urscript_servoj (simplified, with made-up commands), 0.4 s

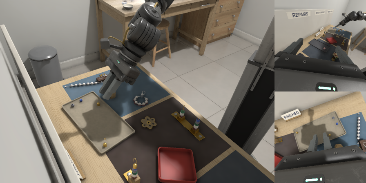R joints 4 35 -23 104 -11 -67 -115, 519 -377 83, 58 -21 -79, -35 -94 0, 19. L joints 67 46 -118 64 28 50 -107, 605 259 214, 24 -94 -24, -97 -23 -7, 110. Torso joints 945. Base. Camera 842 -10 507, -61 -46 -65, -63 77 4
right: servoj([0.0670, 0.6127, -0.3961, 1.8231, -0.1992, -1.1704, -2.0137])
right: rq_move(211)
left: servoj([1.1676, 0.7996, -2.0534, 1.1238, 0.4923, 0.8814, -1.8667])
left: rq_move(0)
set_torso([0.945])
set_base([0.000, 0.000, 0.0000])

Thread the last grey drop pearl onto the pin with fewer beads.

right: servoj([0.2073, 0.5811, -0.3436, 1.5396, -0.1577, -1.1488, -1.9736])
left: servoj([1.1686, 0.8001, -2.0537, 1.1251, 0.4920, 0.8814, -1.8665])
set_base([0.000, 0.000, -0.0004])
